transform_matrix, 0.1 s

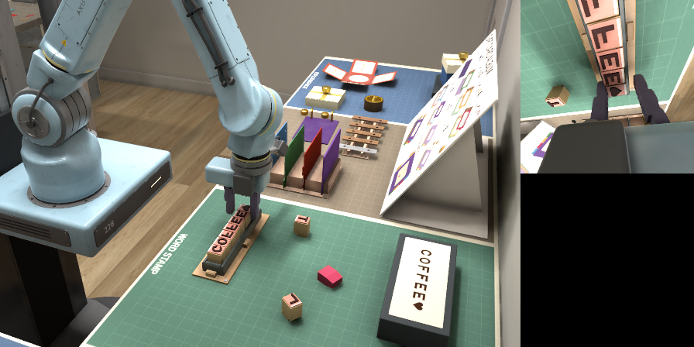R 482 -25 38, 0 0 -100, -100 -1 0, 34. Camera 761 -715 563, -31 80 -52, 93 36 0
matrix: 0.010 -1.000 -0.004 0.482 -1.000 -0.010 0.002 -0.025 -0.002 0.004 -1.000 0.038; gripper: 0.034

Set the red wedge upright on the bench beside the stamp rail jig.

matrix: 0.010 -1.000 -0.004 0.483 -1.000 -0.010 0.002 -0.026 -0.002 0.004 -1.000 0.042; gripper: 0.039
